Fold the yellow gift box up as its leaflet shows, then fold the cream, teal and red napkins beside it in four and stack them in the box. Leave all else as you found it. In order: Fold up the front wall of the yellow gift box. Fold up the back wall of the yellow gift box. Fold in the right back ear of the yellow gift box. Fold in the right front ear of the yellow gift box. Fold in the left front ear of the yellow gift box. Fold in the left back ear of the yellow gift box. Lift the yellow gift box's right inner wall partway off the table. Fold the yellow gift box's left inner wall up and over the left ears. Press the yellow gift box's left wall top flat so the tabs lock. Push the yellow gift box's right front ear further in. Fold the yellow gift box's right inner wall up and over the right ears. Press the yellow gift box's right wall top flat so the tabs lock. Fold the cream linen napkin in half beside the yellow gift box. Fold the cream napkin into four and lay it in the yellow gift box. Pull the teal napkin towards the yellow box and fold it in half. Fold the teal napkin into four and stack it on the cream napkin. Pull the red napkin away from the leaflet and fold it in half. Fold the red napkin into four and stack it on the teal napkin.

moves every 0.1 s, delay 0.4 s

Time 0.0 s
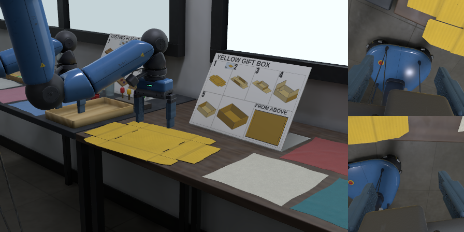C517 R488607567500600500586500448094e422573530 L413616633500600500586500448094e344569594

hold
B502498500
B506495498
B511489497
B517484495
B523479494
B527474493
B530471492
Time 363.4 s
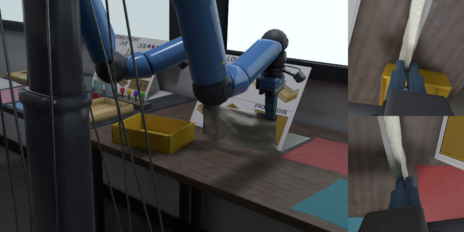C517 R576609590503600505549494587002e525570528 L531609616503600504450506413008e456570589

R491518484506500496500 L490518483506500497500
R491519483506500496500 L490519482506500497500
R490520482506500497500 L490520483505500496500
R490520482507500496500 L490519483506500496500
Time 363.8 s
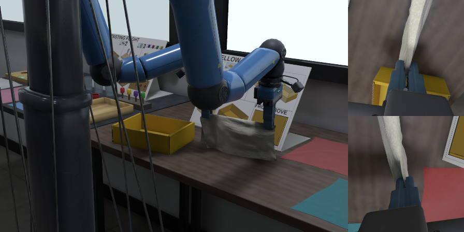C517 R575615587503600506549493587002e521572522 L530615613504600506450507414008e451571586

R490518483508500495500 L490518483507500496500
R490518482508500496500 L490518482508500495500
R490518482508499496500 L490518482508500495500
R491517483508500495500 L490517483508500495500
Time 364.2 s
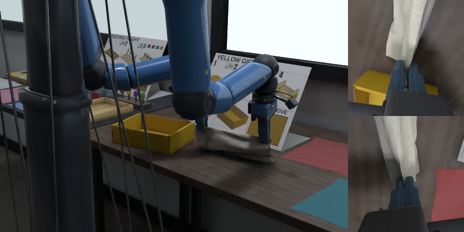C517 R570625579509598516549482585002e511574510 L525625604510598516451518415008e441574582

R491516484508500495500 L491516484507500496500
R491514485506500496500 L492514485505500497500
R492512486504500498500 L493512486504500497500
R494510488503500498500 L493510488503500498500
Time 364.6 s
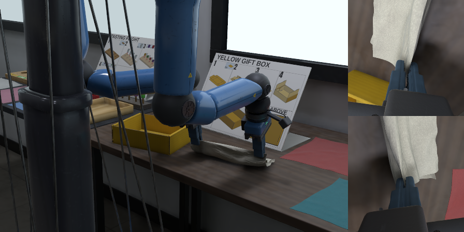C517 R566632572514596526547470583002e500574499 L521632598516595526453530417008e431574579

R495508490502500499514 L494508491502500499510
R497504494 L496504495501500500508
L499501498
hold
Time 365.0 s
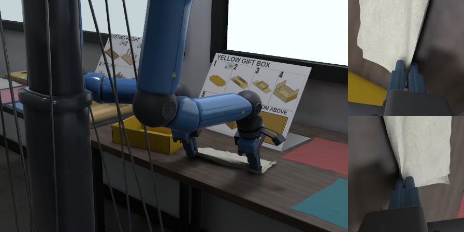C517 R562640564520591536545458579002e490572491 L517639590522591536455542421008e426574580

R499501499500500500500
hold
hold
hold
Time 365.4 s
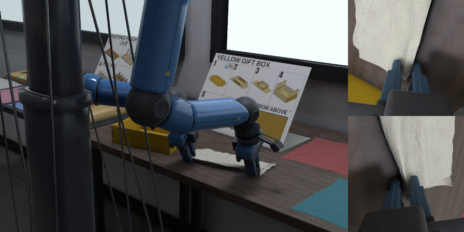C517 R561642561522590538544456578016e488571490 L515641587523590538455544422017e425574580

hold
hold
R498498497500500500505 L499498498500500500505
R497496495500500500506 L498495496500500500507
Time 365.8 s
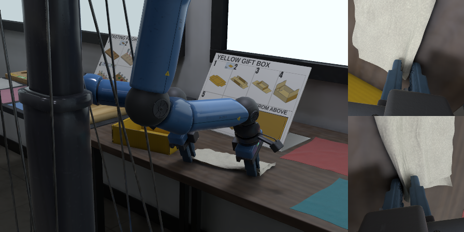C517 R561642561522590538544456578016e487571490 L515641587523590538455544422015e425574580

R498494496499500501500 L498494496499500500500
R498493497498500501510 L498493496498500501510
R497486495496500502500 L497486495496500502500
R496480493495501503500 L497480495495501503500
R495483493496507504500 L503483503495507502500
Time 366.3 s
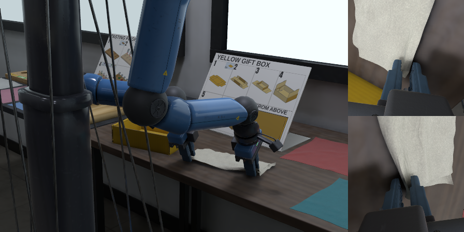C517 R560640560522590538544456578016e486570489 L515640586522590538455544422016e424574580

R494488494497513504504 L510488513495514501504
R493490496497516504500 L513490517495517501500
R492491497498516504500 L515491516496518501500
R491492498499516505500 L517491515496518501500
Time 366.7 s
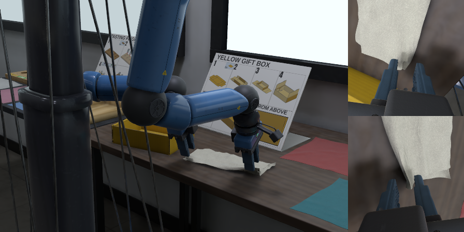C517 R558634558519593533547462579026e485570488 L514634584520593532452538421026e423574580

R491492499499516505504 L517491513496518502504
R490492500499516505500 L517492512496518502500
R490493501499516505500 L517493510496517502500
R489494503499516505500 L517493509497517502500
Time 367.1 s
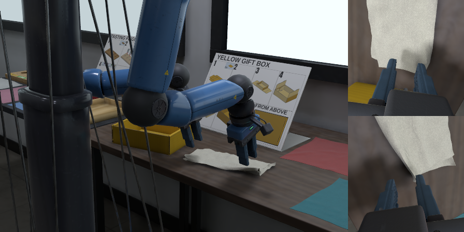C517 R555630556520595525567468567030e486570486 L520630591525595519432531433030e424574579

R489493505500516504504 L518493508497518502504
R489494506501516504500 L517494506496518503500
R490495506501517505500 L517494505496517503500
R490495508501517505500 L517494504497517503500
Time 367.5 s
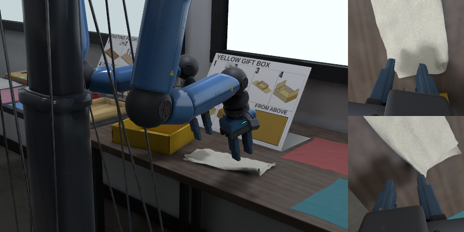C517 R550626556518597519584475548034e488570484 L528626596526597506416525452034e432574580

R490495509501516505504 L516494503498517503504
R491495510501516505500 L515495502498517504500
R492495512502517505500 L515496500497517504500
R492497513502516505500 L515496499497517504500
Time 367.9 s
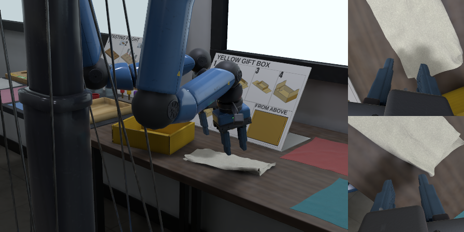C517 R546624558516597516594480528038e491570483 L534624599522597495406520472038e444573583

R493497513503516504504 L513496499498517504504
R494497514503517504500 L512497498499517504500
R495498514503517504500 L511497497499517504500
R497498515503516504500 L510497496499517504500
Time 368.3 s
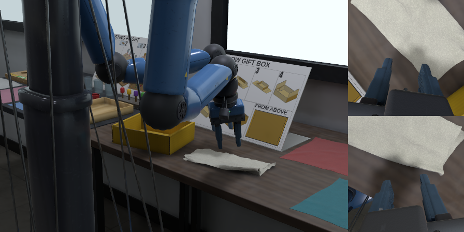C517 R542622564513598514599487499042e495571485 L542621599513598485401513501042e456570587

R497498516503516503504 L509498496499517504504
R498498517504517503500 L508499496500517505500
R500499515504516503500 L506499496500515504500
R500500509502509502500 L503499498500509502500
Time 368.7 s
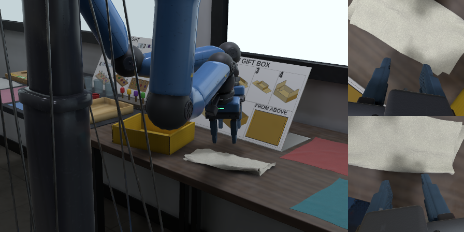C517 R540621569511598515597493477046e499572489 L547620599503598482403507524046e468565590

L500499499500503501500
hold
R500499499
L500500500
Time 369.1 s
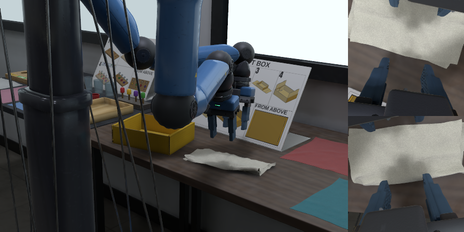C517 R539620577510598518587500451050e502573493 L551620597491598481413501549050e477559590

hold
R509503501499500502480 L495503506502500499480
R524508502498500506500 L484508516505500497500
R533513507496500510460 L475515524507500496460
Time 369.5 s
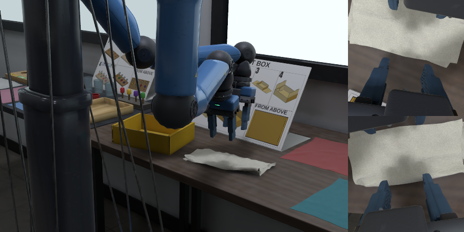C517 R539620577510598518587500451050e502574494 L551620597490598482413501550050e478559590

R533518516494499511500 L470521528509500495500
R528523521494499510460 L471525526509499495460
R522527520495499508463 L476529520508500496500
R514527514497500505500 L484529513505500497500
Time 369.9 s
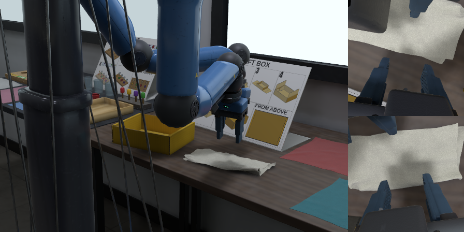C517 R546623577504599516587505451050e503574498 L546622601493599487413501550047e474561590

R507525507499500502500 L491527506
R503520502 L496522502501500500500
R501513501 L499517500
R500507500 L500511499
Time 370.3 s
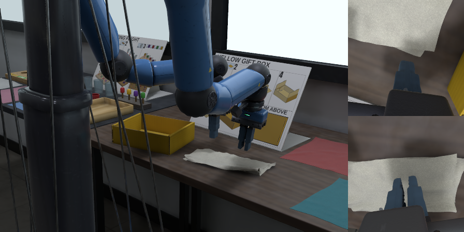C517 R557632585490599508587513452010e515574516 L536632611500600498413501550000e459569589

hold
hold
hold
R500502500
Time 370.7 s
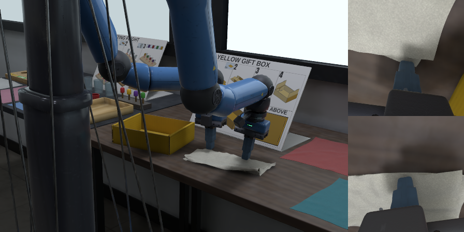C517 R559642587488599507586514451000e518573520 L533643612500600500413501550000e458569589

R500503500
R501502499
R503501497
R504500495
R505500494
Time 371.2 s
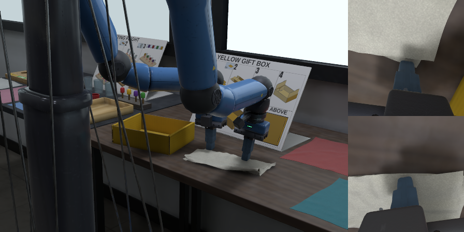C517 R559642587488599507586514451000e518573520 L533643612501600500413501550000e458569589

R505501495
R504500496
R504500495
R504501496
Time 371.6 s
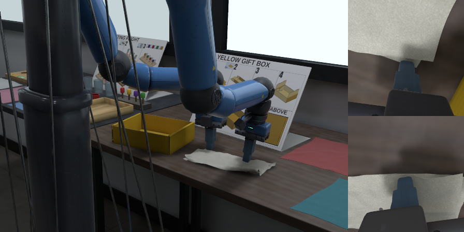C517 R560643586488599507586514451000e518573519 L533643613501600500413501550000e458569589

R503500498
hold
hold
hold
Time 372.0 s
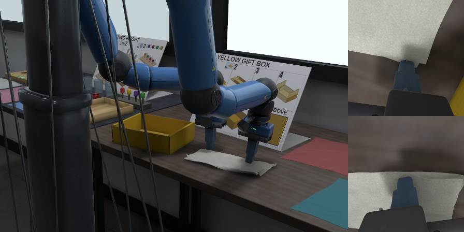C517 R561643583488599507586514451000e518573519 L533643613501600500413501550000e458569589

hold
R500492500500500500510 L499494500500500500510
R499484499500500500519 L500486500500500500519
R494482493501501498500 L503482499499501501500
R489484487502503497530 L505482496497502502530
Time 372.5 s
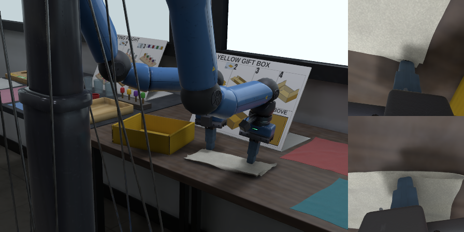C517 R562643583488599507586514451000e518573518 L533643612501600500413501550000e458569589

R487485484502503496500 L506482496497502501500
R486486485503503496531 L506483495497502501514
R483489487503502496500 L510486491497502502500
R480492489502502495515 L513490487497502502513
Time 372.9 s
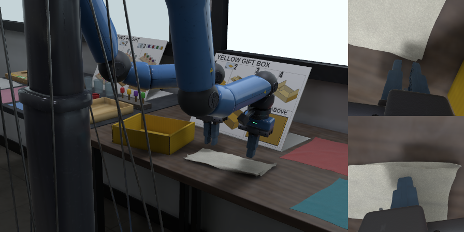C517 R561637582489599508586513451000e516573516 L534639612500600499414500550015e458569589

R479494489502503495500 L514491486497502502500
R478495490502503495520 L515492483497503502520
R475500495500503494500 L520497473496504503500
R474505500499504494500 L524504465495504503500
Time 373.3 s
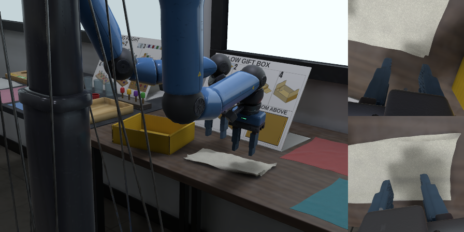C517 R553631575497599513585509447050e507574506 L538631609497600494415501553050e462567590

R481511504499503496500 L523512469497502502500
R490515505 L517516478499501501500
R496510504 L509511489
R499503502
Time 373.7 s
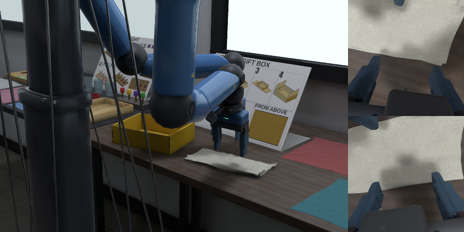C517 R543630572507599514582502443076e500574495 L546629599493599489418501558076e470564589

L500500501500500499500
hold
hold
hold
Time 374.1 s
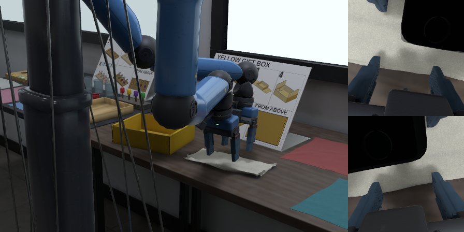C517 R539635573510599513581500442076e501573492 L552634590491599487419500559076e480558587

R500510500 L500510500
R499519500 L499518500
R499517501 L499517500
R500512500 L500512500
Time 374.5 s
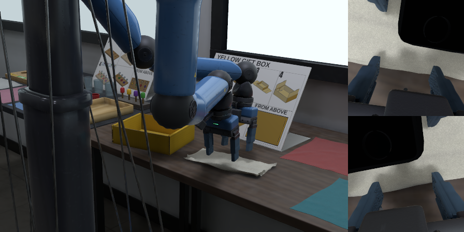C517 R539634573510599513581500442076e501573493 L552634591491599487419501559076e480558587

R500509499 L500509500
R500506500 L500506500
R500503500 L501503500
hold
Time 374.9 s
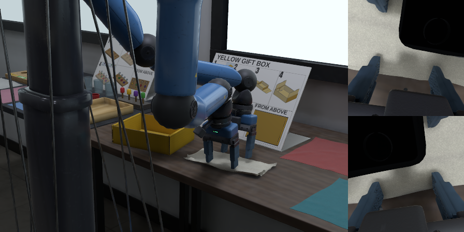C517 R539641574509599513581500442076e502573493 L552640591491599487419501559076e481557587

L500501500
R500503500500500500492 L500501500500500500490
L500501500500500500490
L500501500499500500490
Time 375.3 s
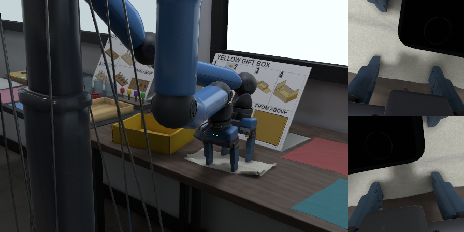C517 R539643573509599513581500442076e502573493 L552642591491599487419500559076e483556587

hold
hold
L500501500500500500504
hold
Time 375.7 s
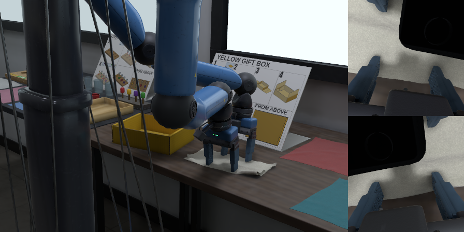C517 R539643573509599513581500442076e502573493 L552642591491599487419500559076e483556587

hold
hold
R500503499500500500503 L500501500
R500503499500500500493 L500501500500500500490
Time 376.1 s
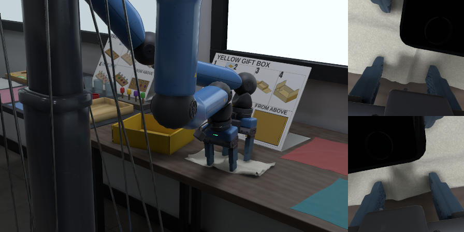C517 R539643574509599513581500442068e502573493 L552642591491599487419500559066e483556587

L500501500500500500490
L500501500500500500490
R500503500499500500504
hold
L500501500499500500503
R500503499500500500492 L500501500499500500494
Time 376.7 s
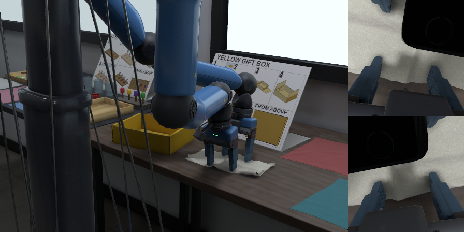C517 R539643573509599513581500442067e502573493 L552642591491599487419500559070e483556587

L500501500500500500490
L500501500500500500490
hold
R501503499500501500493 L500501500500500500494
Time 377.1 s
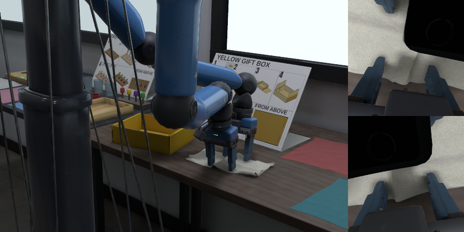C517 R539643574509599513581500442062e502574494 L552642591491599487419501559063e483556587

hold
hold
hold
hold
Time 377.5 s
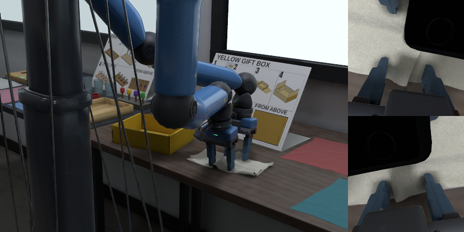C517 R539643574509599513581500442054e502573494 L552642591491599487419500559053e483556587

hold
R500503500500500500493 L500501500500500500492
hold
L500501500499500500503
R500503499500500500504
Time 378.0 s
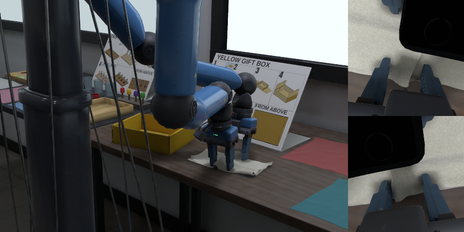C517 R539643573509599513581500441047e502573494 L552642591491599487419500559047e483556587

R500503499500500500510
hold
R500503499500499500490 L500501500500500500490
R500503499500499500490 L500501500500500500490
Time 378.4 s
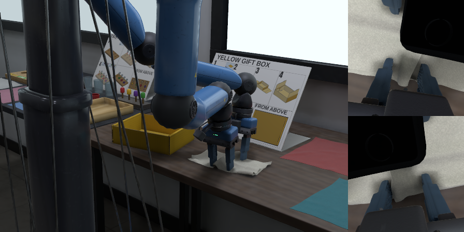C517 R539643574509599513581500441042e502573494 L552642591491599487419501559039e483556587

R500503500499500500490 L500501500500500500490
R500503500499500500490
R500503500500500500500
hold
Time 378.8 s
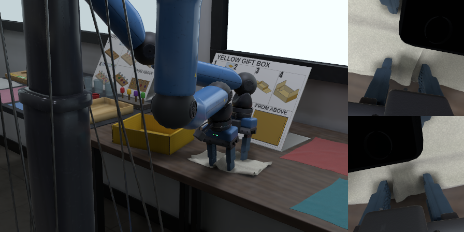C517 R539643573509599513581500442051e502573493 L552642591491599487419501559042e483556587

R500503499500500500490
R500503499500500500490
R500503499500500500504
L500501500500500500503
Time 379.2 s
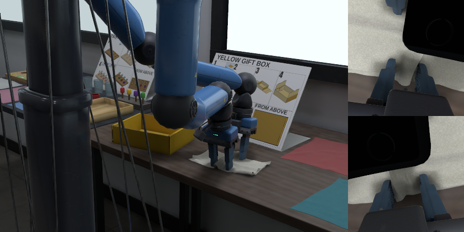C517 R539643574509599513581500442041e502573494 L552642591492599487419501559032e483556587

R500503499500500500490 L500501500500500500493
R500503499500500500490
R500503500500500500490 L500501500500500500490
L499501500500500500490
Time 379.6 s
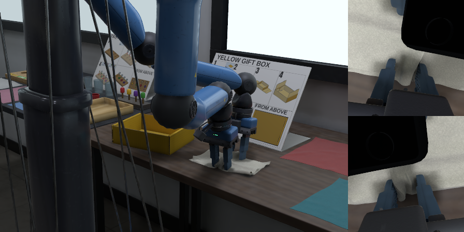C517 R539643574509599513581500442035e502573493 L552642591492599487419501559032e483556587

L499501500500500500503
hold
L500501500
R500503499500500500495 L500501500499500500497
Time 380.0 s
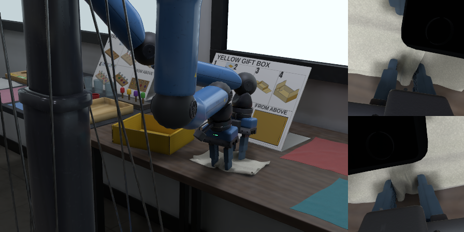C517 R539643574509599513581500442033e502573493 L552642591492599487419501559025e483556587

hold
hold
hold
hold
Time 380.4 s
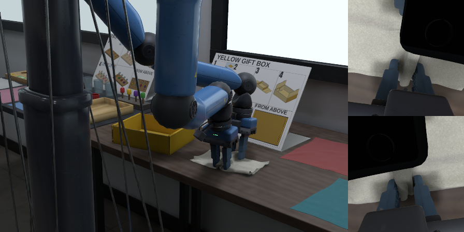C517 R539643574509599513581500442026e502573493 L552642591492599488419501559024e483556587

hold
R500503499499500500493 L500501500500500501492
hold
hold
hold
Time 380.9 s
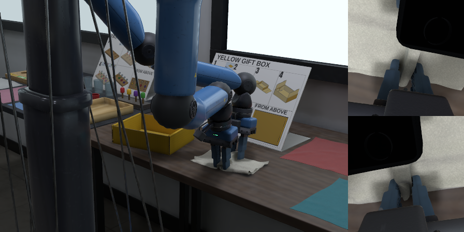C517 R539643574509599513581500442021e502573493 L552642591492599487419501559021e483556587

hold
hold
L500501500500500500503
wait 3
L500501500500500500497
hold
R500503499500500500496 L500501500500500500496
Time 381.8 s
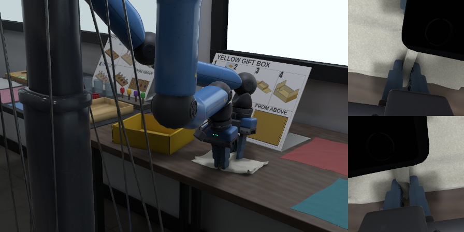C517 R539643574509599513581500442015e502573494 L552642591491599487419500559014e483556587

hold
L500501500500500500497
hold
L500501500500500500497
R500503499500500500497
